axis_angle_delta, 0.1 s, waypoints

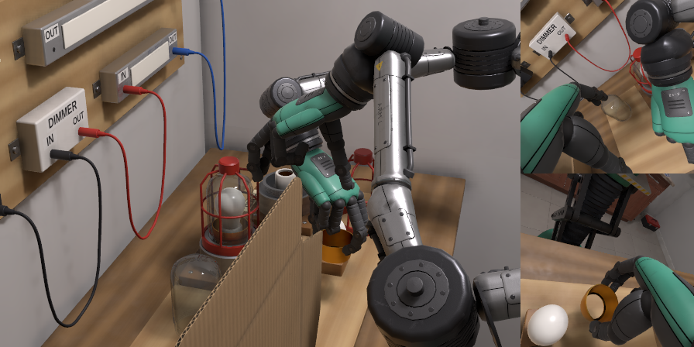R 473 -103 107, 1 0 -100, -88 47 0, 50, tips 15 12 124, 24 78 125, 6 77 125, -10 41 59, -21 40 53. L 497 0 255, 0 0 -100, -100 0 0, 96, tips 15 12 123, 23 -106 124, 6 -106 125, -10 -41 67, -21 -39 60. Base. Camera 247 929 736, 28 -85 -45, -95 -31 -1

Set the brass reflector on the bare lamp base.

right position: 2.2 -3.5 6.0; rotation: 0.03 0.01 -1.00 22.0; gripper: 3.5; thumb: 0.1 1.5 -0.2; index: -0.1 -0.7 -0.1; middle: 0.0 -0.7 -0.2; ring: 0.0 0.1 -0.1; little: 0.0 0.1 -0.2
left position: 0.0 0.0 0.0; thumb: 0.0 0.0 0.0; index: -0.1 0.0 0.0; middle: 0.0 0.0 0.0; ring: 0.0 0.1 0.0; little: 0.1 0.0 0.0
base: 0.0 0.0 0.0
